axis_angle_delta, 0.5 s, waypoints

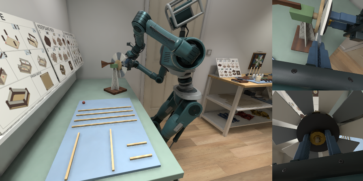R 489 -246 1025, 66 75 4, 12 -5 -99, 33. L 429 -157 1064, 54 -44 -72, -66 -75 -4, 3. Base. Camera 334 956 1209, 0 -94 -34, -100 -2 4

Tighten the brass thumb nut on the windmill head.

right position: 0.0 0.1 0.1; rotation: 0.67 0.74 0.04 11.7; gripper: 0.0
left rotation: -0.74 -0.62 -0.24 0.3; gripper: 0.0
